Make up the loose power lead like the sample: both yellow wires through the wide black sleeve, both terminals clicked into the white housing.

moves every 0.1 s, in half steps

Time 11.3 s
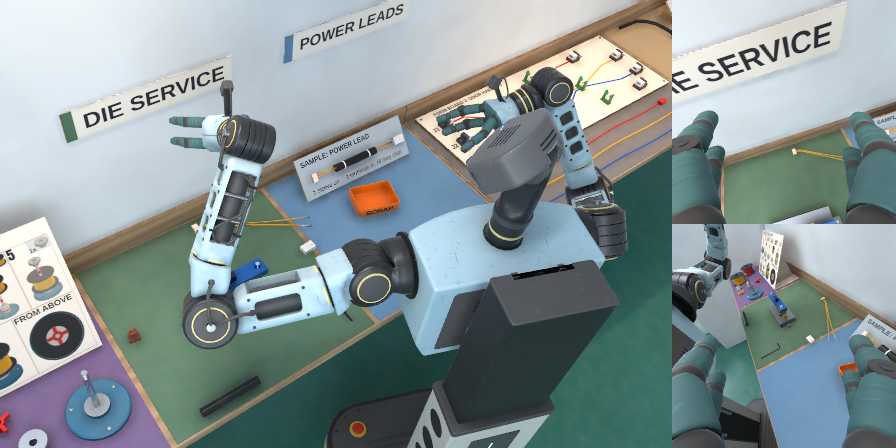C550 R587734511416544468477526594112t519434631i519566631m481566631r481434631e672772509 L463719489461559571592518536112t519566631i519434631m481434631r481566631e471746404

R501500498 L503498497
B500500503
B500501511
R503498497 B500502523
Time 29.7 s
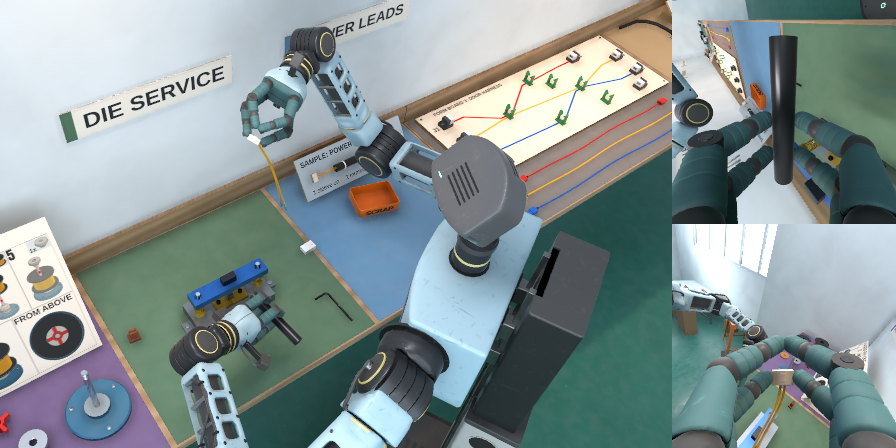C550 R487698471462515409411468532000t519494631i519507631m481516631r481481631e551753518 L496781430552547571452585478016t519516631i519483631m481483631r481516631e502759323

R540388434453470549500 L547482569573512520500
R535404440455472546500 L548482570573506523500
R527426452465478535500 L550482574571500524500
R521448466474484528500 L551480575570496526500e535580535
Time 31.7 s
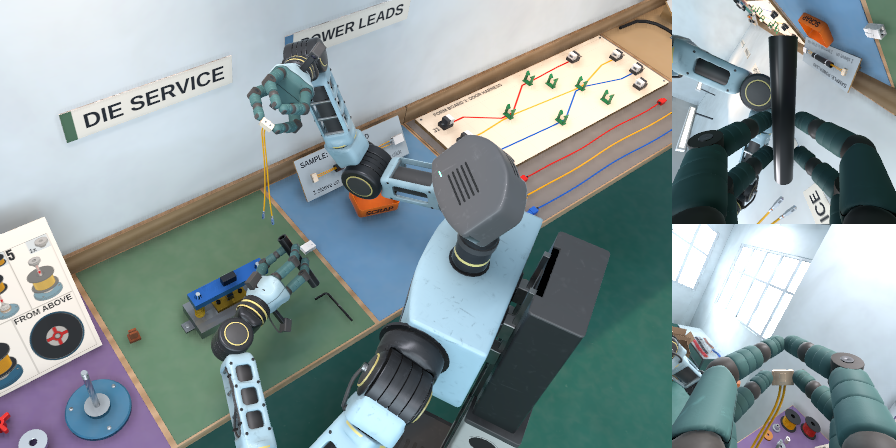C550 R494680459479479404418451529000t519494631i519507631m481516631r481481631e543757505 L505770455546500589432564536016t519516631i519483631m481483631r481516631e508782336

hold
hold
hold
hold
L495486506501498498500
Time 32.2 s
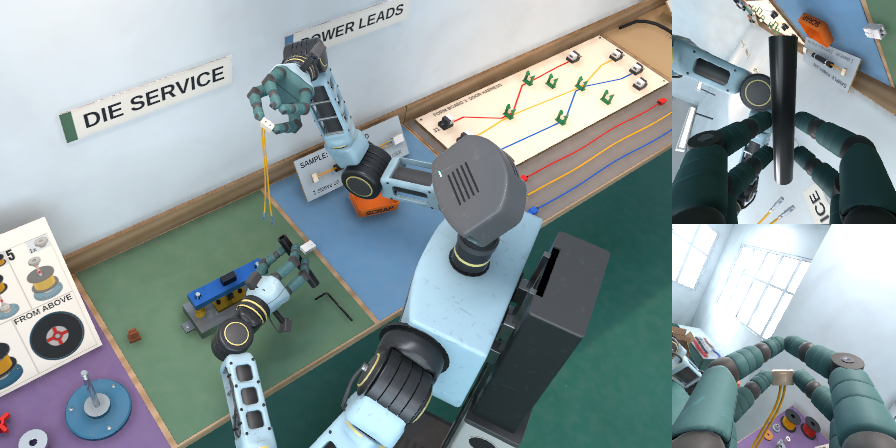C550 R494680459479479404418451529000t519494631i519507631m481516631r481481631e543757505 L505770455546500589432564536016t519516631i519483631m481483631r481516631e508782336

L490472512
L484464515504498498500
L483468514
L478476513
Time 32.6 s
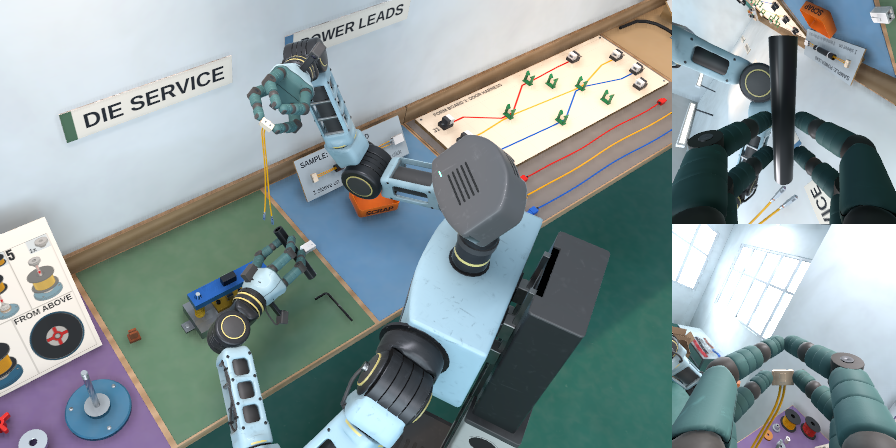C550 R493680459479479404418451529000t519494631i519507631m481516631r481481631e543757505 L502765457546498589432564536016t519516631i519483631m481483631r481516631e506782339

L477482512
L476490513500498500500
L476496513
L480498512503498508500
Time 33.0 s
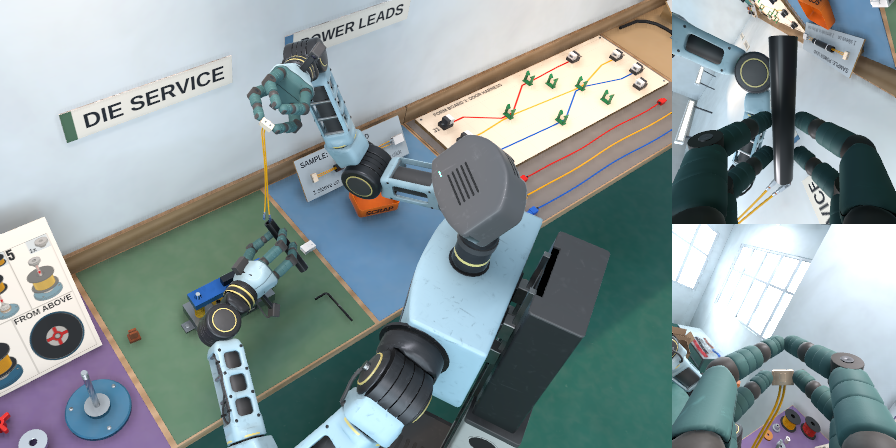C550 R493680459479479404418451529000t519494631i519507631m481516631r481481631e543757505 L498763459545498589432564536016t519516631i519483631m481483631r481516631e504782343

L482498509507500516500
L485496508515500529500
L486494507519500537500e493504520
L490490505522500545500e493504518
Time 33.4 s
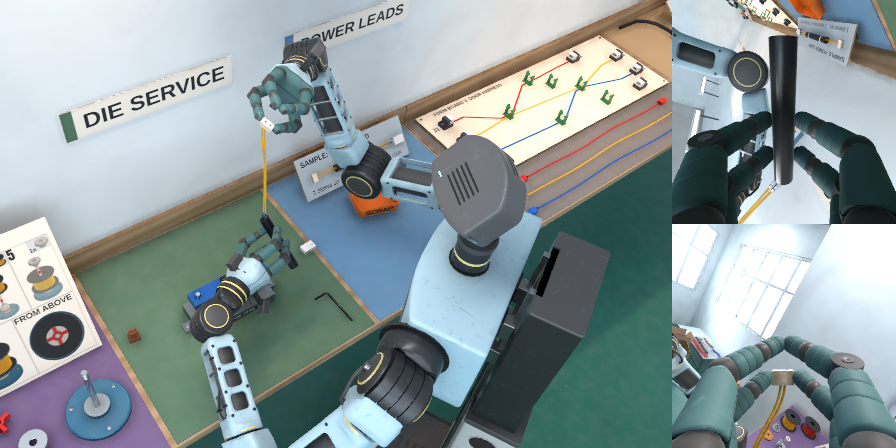C550 R494680459479480404418451529000t519494631i519507631m481516631r481481631e543757505 L495763461546498589424552540016t519516631i519483631m481483631r481516631e503783346

L495484503521500547500e493500515
L499476502522500545500e494502516
L500470503520500541500e491498516
L500464503516500534500
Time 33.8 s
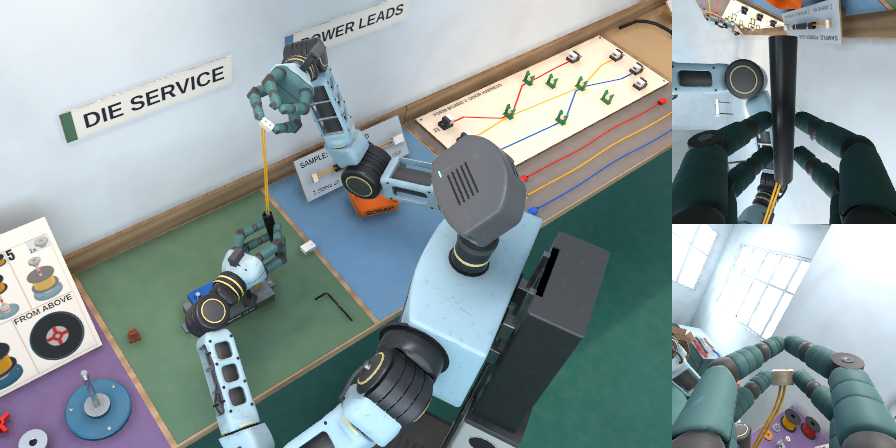C550 R494680459479479404418451529000t519494631i519507631m481516631r481481631e543757505 L493759461546499589414525545016t519516631i519483631m481483631r481516631e502783348

L497462503512500526500
L499472502
hold
hold
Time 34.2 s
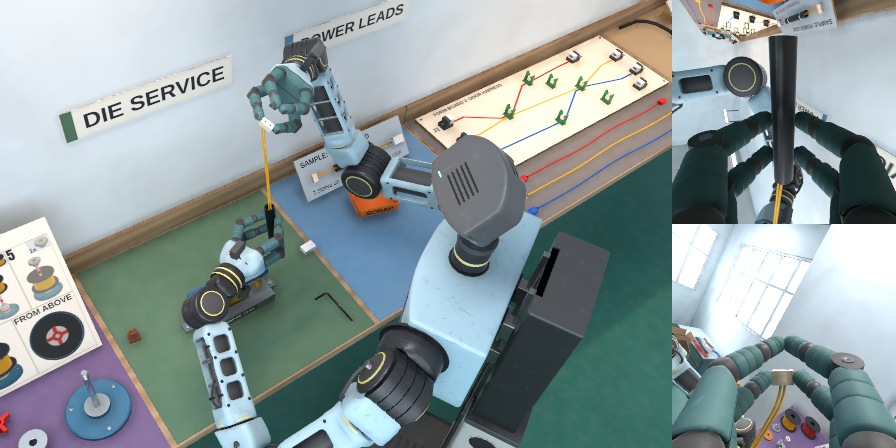C550 R493680459479479404418451529000t519494631i519507631m481516631r481481631e543757505 L493755462546500589412512546016t519516631i519483631m481483631r481516631e500782349

hold
hold
R508498506 L503478500502500501500
R512496513 L503456500
R516494519497500497500 L503426500503502505500
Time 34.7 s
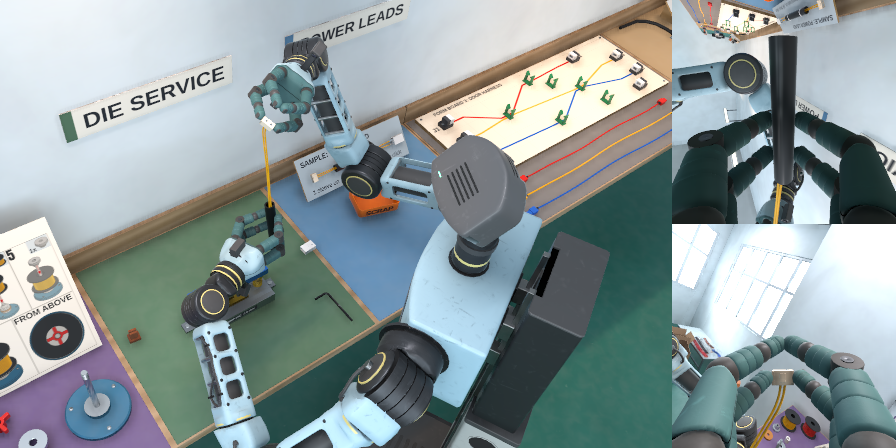C550 R494679460479479404418451529000t519494631i519507631m481516631r481481631e543757506 L493752462546500589412512546016t519516631i519483631m481483631r481516631e499782350

R516494519494500495500 L503408500503502505500
R513496516487500491500 L503394500503500508500e459456520
R510498513482500487500 L503390500503500508500e458450522
R507500511477498483500 L503390497505500507500e459448523
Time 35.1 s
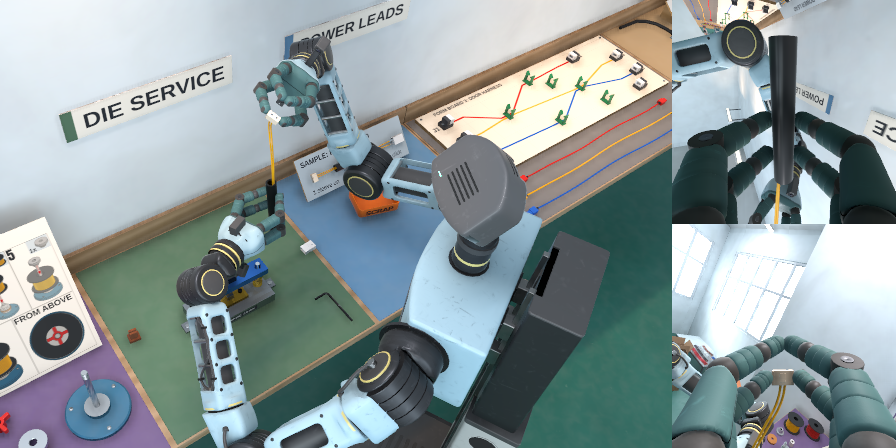C550 R496679463478475406416457532000t519494631i519507631m481516631r481481631e545759506 L493735462547500588412507547016t519516631i519483631m481483631r481516631e493775353

R505500510474498481500 L504390498505500507500e461450527
R502500510473500479500 L504390498505500507500e463448531
R502500510473500479500 L503392500505500507500e466446534
R502500510473500479500 L503400500505500507500e470448532
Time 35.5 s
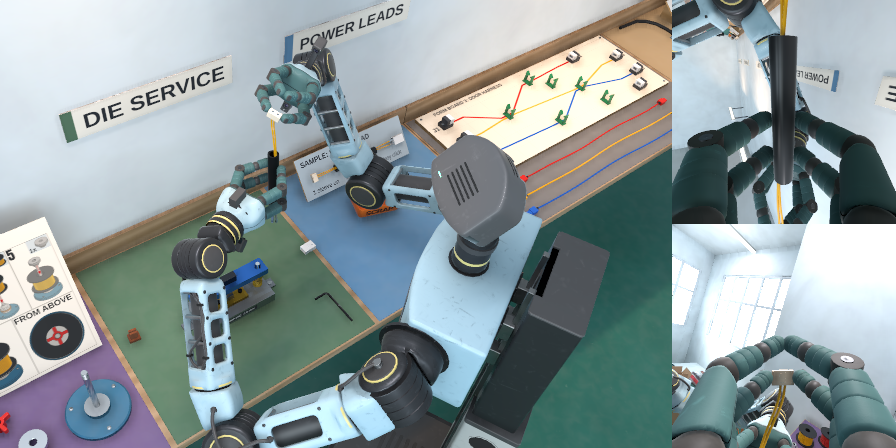C550 R496679465474463411411473537000t519494631i519507631m481516631r481481631e546765505 L493717462547500588412503547016t519516631i519483631m481483631r481516631e486766358

R503502508473500479500 L503412500e475452529
R503502508473500479500 L504428498e481458523
R505500507473500479500 L504440498
R505500507476500482500 L503450500
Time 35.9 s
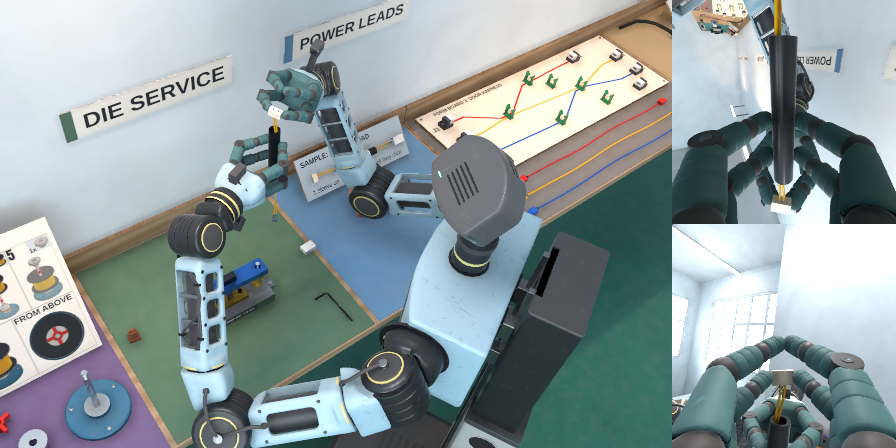C550 R496679466469453417409490540000t519494631i519507631m481516631r481481631e549771503 L493703462547500588412500547016t519516631i519483631m481483631r481516631e482758362

R503500505482500487500 L503458500
R503500503488500492500 L503472500
hold
hold
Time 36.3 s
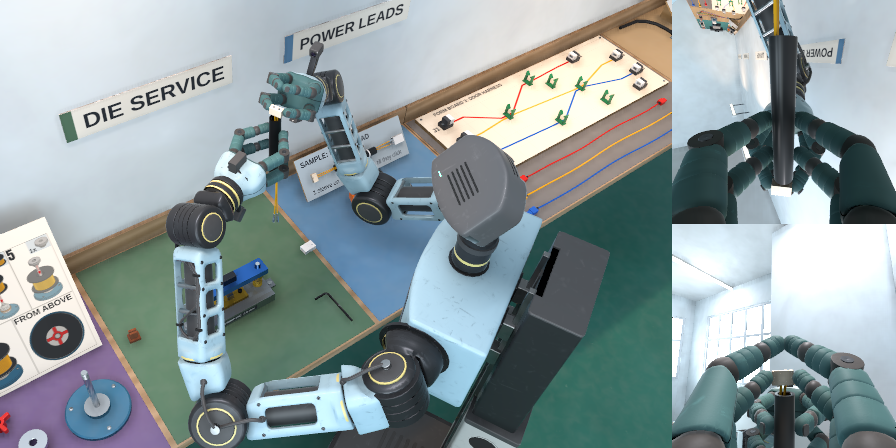C550 R496679467466448422409500540000t519494631i519507631m481516631r481482631e550774502 L493698462547500588412500547016t519516631i519483631m481483631r481516631e481754364

hold
hold
hold
R503500503t500495501i500504500m500499499r500502500
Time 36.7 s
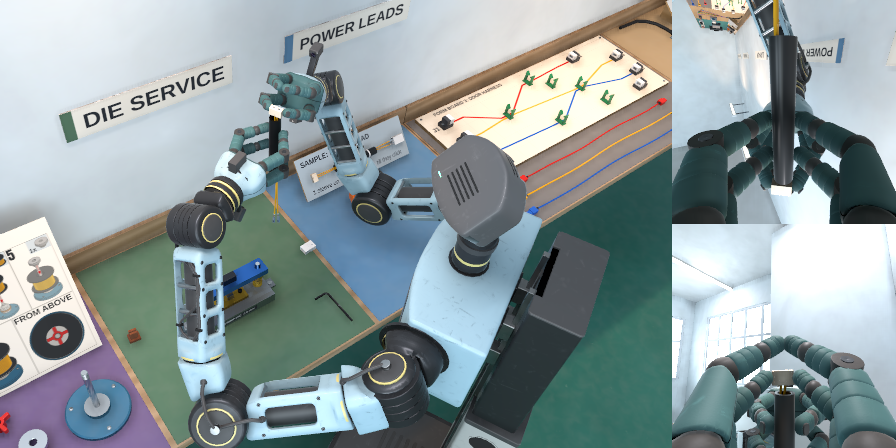C550 R496679467466448422409500540000t519494631i519507631m481516631r481482631e550774502 L493698462547500588412500547016t519516631i519483631m481483631r481516631e481754364

Rt500483501i500516501m500508500r500494500
R505502504t500480500i500524500m500514499r500488500
R511510518t500480500i500521500m500514500r500488500
R520524535501500498500m500509500
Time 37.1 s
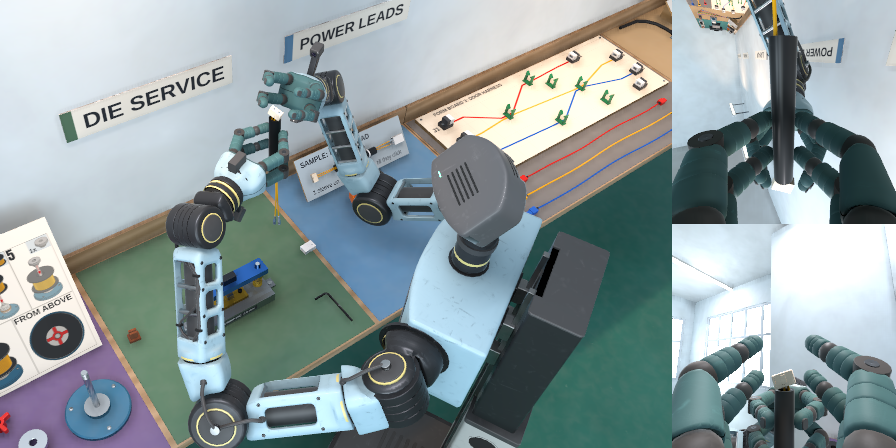C550 R496680469466448422409500540041t519472631i519528631m481529631r481471631e551775502 L493698461547500588412500547016t519516631i519483631m481483631r481516631e481754364

R530542557505500497500t500494500i500505500
R537562571514500493500t500499500
R541584572530502486500
R542604568546504476500
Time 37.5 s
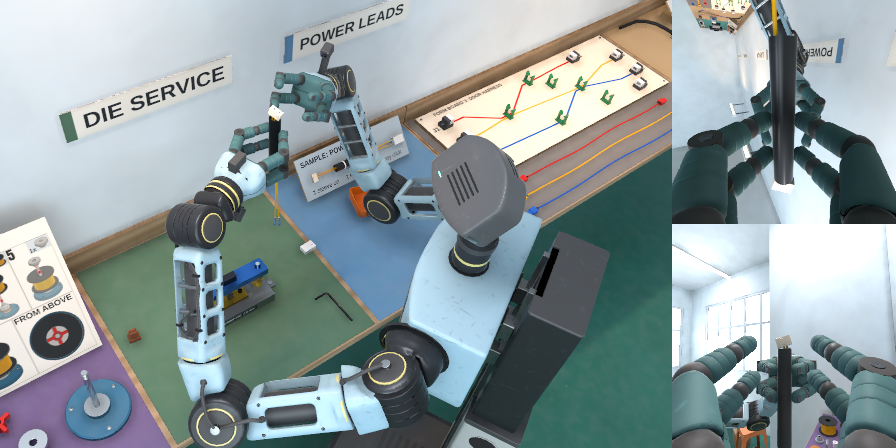C550 R502691480462458417409501541046t519469631i519531631m481531631r481469631e558779507 L493698462547500588412500547016t519516631i519483631m481483631r481516631e481754364

R542618562560506470500
R542626559567506465500
R537630555569506462500
R535632551569508459500
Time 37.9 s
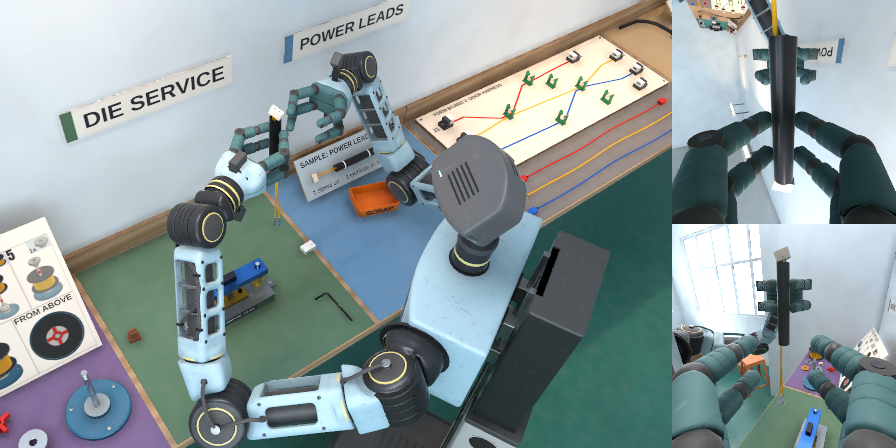C550 R508714490454500411411502546046t519469631i519531631m481531631r481469631e572778521 L493698462547500588412500547016t519516631i519483631m481483631r481516631e481754364

R532632543569510456500
R529632537569510453500
R525632529567510452500
R522630527567512452500e562456545
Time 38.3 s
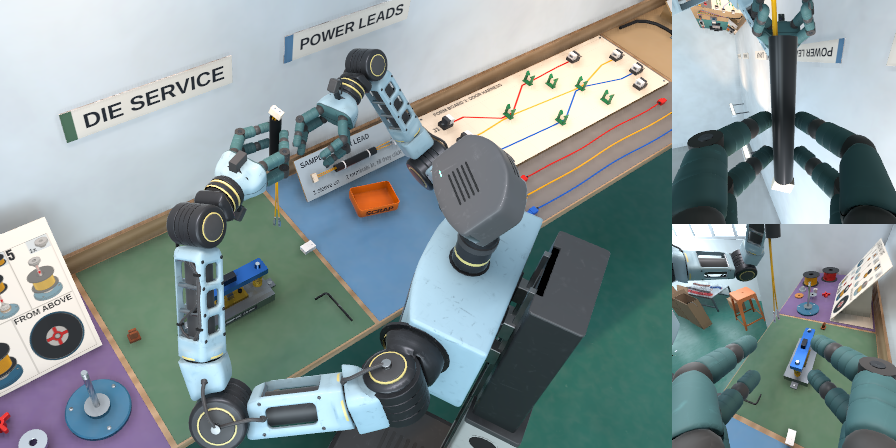C550 R512738497455546423415506553046t519469631i519531631m481531631r481469631e583773530 L493698462547500588412500547016t519516631i519483631m481483631r481516631e481754364

R520632520564514452500e560452541
R517632514564516452500e553442540
R513632509563518451500e526452528
R509632502563518451500e500458518
